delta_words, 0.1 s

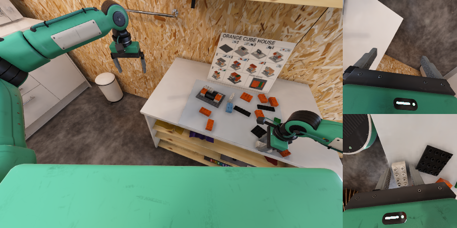R 441 545 194, 0 100 0, 43 0 90, 46. L -192 338 497, 0 100 0, -100 0 1, 110. Base. Camera 574, 0 82 57, 100 0 0

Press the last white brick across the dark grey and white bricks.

R right 1 close 40 L right 0 B500500500
